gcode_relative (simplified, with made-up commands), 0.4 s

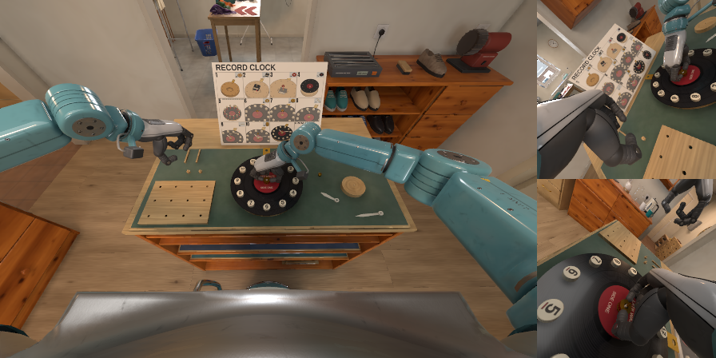R 473 6 39, 0 -1 -100, 15 99 -1, 9, tips 18 29 106, 18 64 108, 6 43 68. L 466 246 176, 0 0 -100, -87 49 0, 15, tips 17 -26 106, 17 -68 108, 6 -44 74. Base. Head 0 55. Camera 121 0 551, 57 0 -82, 0 -100 0

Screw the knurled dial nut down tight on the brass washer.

T1 G91 G1 X-0.9 Y-0.5 Z-0.1 A-0.1 B-0.2 C-38.6 S0.0
T1 M100 (middle) 0.0 0.1 -2.4
T2 G91 G1 X0.0 Y0.0 Z0.0 A0.0 B0.0 C0.0 S15.2
